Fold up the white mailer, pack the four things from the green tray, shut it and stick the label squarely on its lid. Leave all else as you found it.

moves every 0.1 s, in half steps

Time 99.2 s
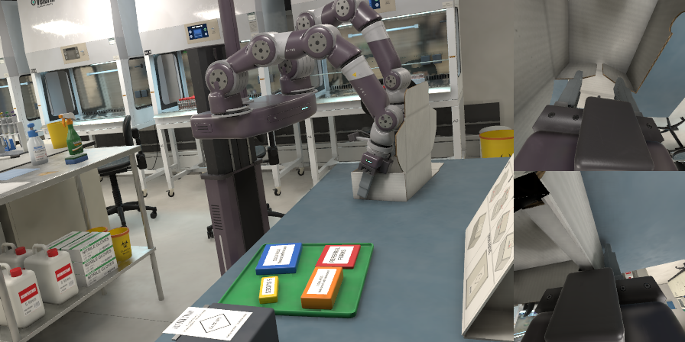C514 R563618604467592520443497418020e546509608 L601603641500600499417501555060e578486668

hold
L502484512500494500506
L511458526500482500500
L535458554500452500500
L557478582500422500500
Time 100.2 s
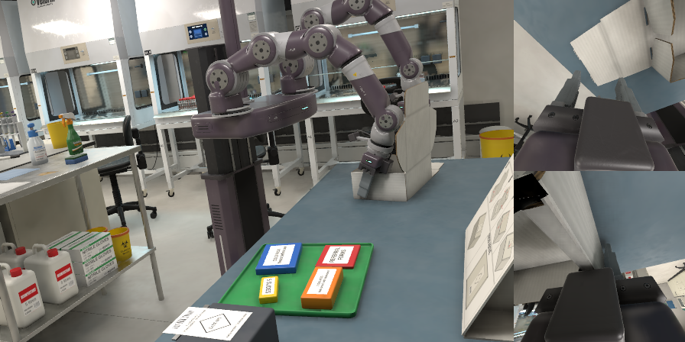C514 R563618604467592520443497418020e546509608 L622600672500600499408499460066e590483688

L562556589502416499500
L550552574502430499500
L538538555501448497500
L524522532501468497500
L511510513501486497500
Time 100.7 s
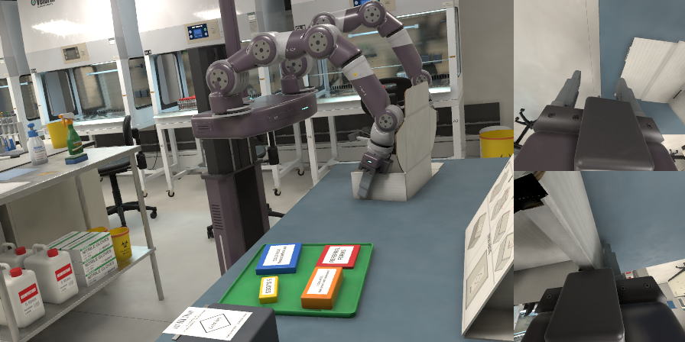C514 R563618604467592520443497418020e546509608 L634611689500600500443500418066e600494699

hold
hold
L499498498500500500500
hold
hold
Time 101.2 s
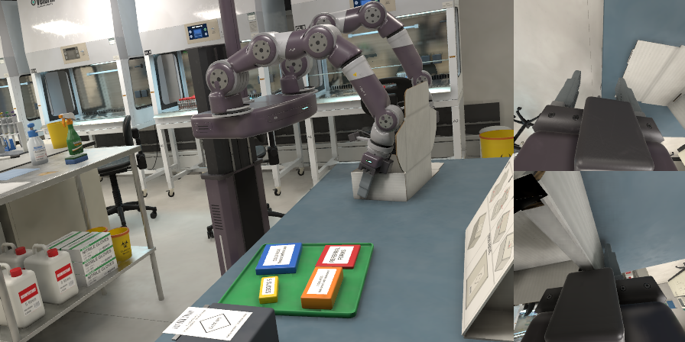C514 R563618604467592520443497418020e546509608 L634612689500600500444500417066e600494699

hold
hold
L497500499
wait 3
L497522492
L496544489
L496548489
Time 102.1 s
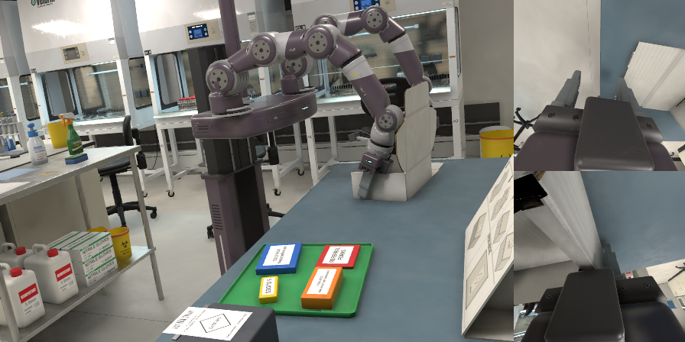C514 R563618604467592520443497418020e546509608 L633618688500600500444500417066e601498698

L497536491
L497524492
L497516497
L499506498
hold
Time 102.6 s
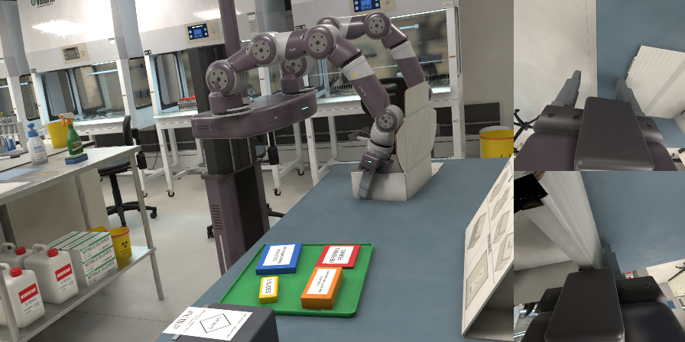C514 R563618604467592520443497418020e546509608 L633622687500600500444500417066e602503696

hold
L496502495
L492502490
L492502488
L490500489
L492500490
